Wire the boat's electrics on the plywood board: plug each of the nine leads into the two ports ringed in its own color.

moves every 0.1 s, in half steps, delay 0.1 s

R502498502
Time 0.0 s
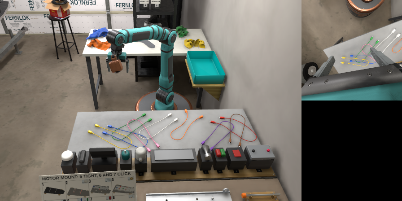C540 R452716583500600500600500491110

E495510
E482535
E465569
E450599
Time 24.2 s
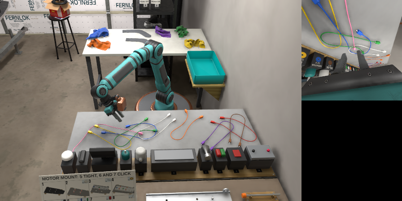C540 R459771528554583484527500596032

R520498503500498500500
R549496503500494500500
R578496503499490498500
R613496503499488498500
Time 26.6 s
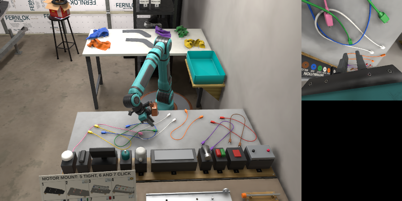C540 R510782528557582499502500600024

R502578502
R502566502
R502540502
R504516502
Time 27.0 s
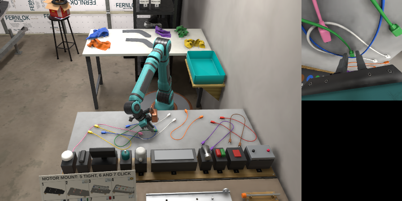C540 R510796528557582499502500600024

R510502502
R520498500
R526498501
R524498502
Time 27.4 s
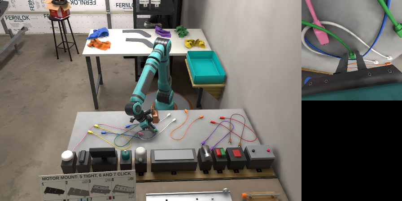C540 R512797528557582499502500600024

R516498502
hold
R504498502
hold
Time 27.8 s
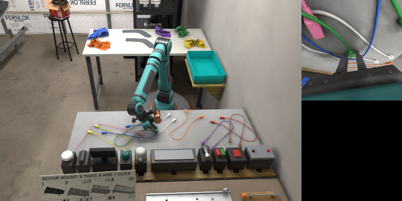C540 R515797528557582499502500600024

hold
hold
hold
R502496500500500500476
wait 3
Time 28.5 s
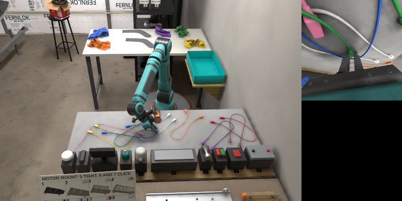C540 R515797528557582499502500600013

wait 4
R500498502
hold
hold
R500498502
R490498502
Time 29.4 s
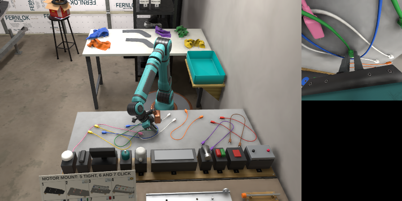C540 R515797528557582499502500600013

R478496502
R462494501
R456490501
R468484503
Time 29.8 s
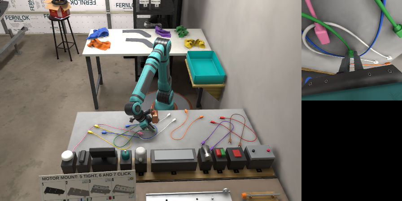C540 R509797528557582499502500600013

R486472502
R502448498498504500500
R512424490498510500500
R529418471500530500500
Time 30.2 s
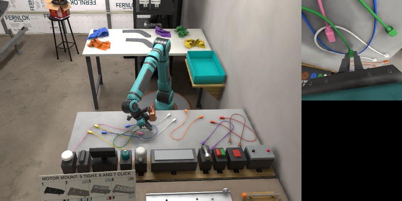C540 R507790527557582498503500600013

R548428452500550500500
R567454429500572500500
R577474414498586498500
R581492407496596499500
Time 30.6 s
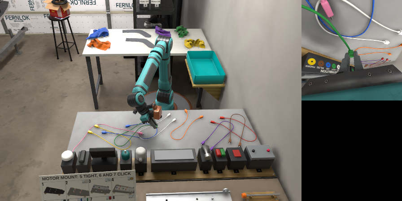C540 R518779515551583476544499590013

R581496407495596498500
R574496414494590499500
R565496420496582499500
R558498426497574500500
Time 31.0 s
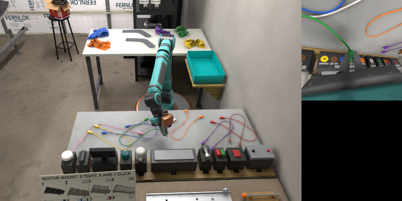C540 R531779498529582451586499551013

R553498429497568501500
R551500428497562501500
R541514435496550501500
R531532447496536499500
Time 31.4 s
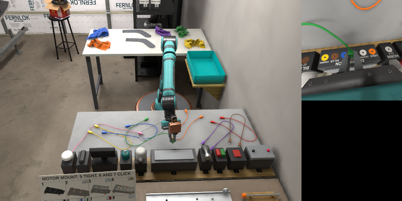C540 R541780485507582443599500513013

R516538468498520500500
R507534484
R500518496
R498508500
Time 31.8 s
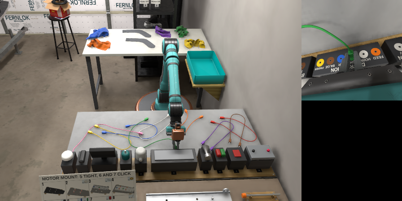C540 R543786480502581442600500504013

hold
R500498502
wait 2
R498498498
R496500492
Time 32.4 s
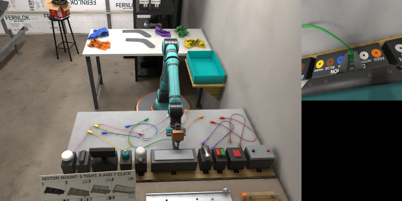C540 R543786480502581442600500504013

R497500486
R499500484
R499498484
R501498484
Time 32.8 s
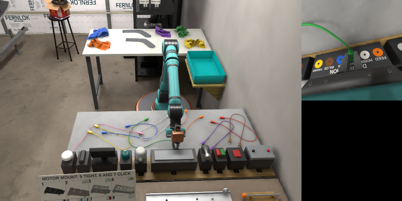C540 R542787477502581442600500504013

R501496484
R503496484498500500500
R502496490
hold
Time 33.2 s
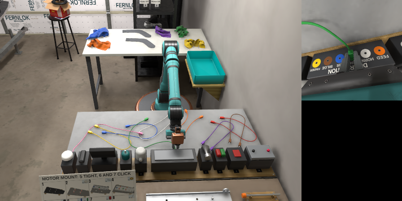C540 R542787475502582442600500504013

hold
R502496498
R502496502498500500510
R502496502498500500507
hold
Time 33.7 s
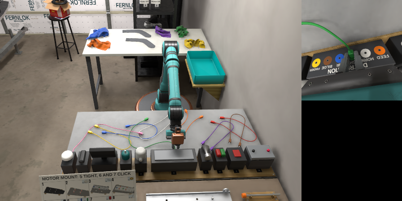C540 R542787475502581442600500503023

R500498506
R500498510
hold
hold
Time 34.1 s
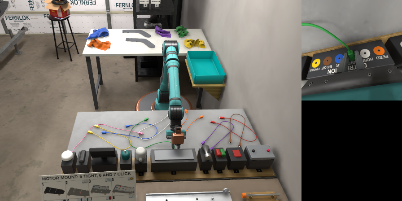C540 R543787476502581442600500503020

hold
R498496502500500500480
hold
R500496502
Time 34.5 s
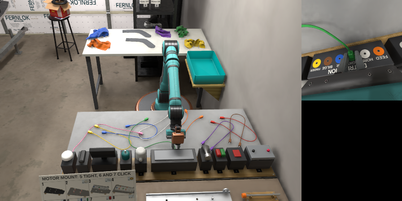C540 R542787476502581442600500503014

hold
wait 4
R500498496
R500498490
R502498488
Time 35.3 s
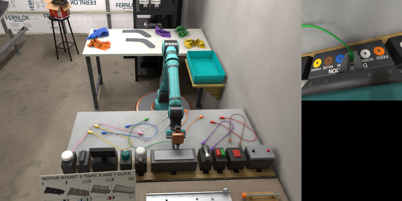C540 R542787476501581442600501503013

hold
R502498490
R502498494
R502498500
R502498504
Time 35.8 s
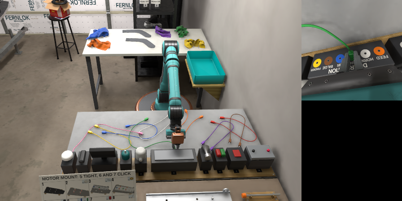C540 R542787476501582443600501503013

hold
hold
R502498504500498498519
hold
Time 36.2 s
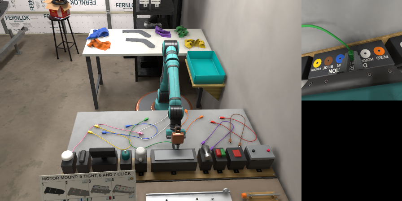C540 R542787476501581442600501503014

R500496504
hold
R500494502
R500480502
